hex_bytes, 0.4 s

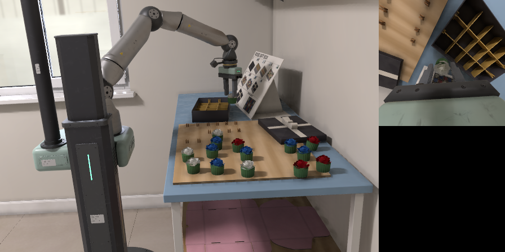R 169 354 1650, 0 100 0, -59 0 81, 43. Camera 475, -2 29 96, 100 6 0

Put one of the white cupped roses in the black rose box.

545CC584480880B7E4A09
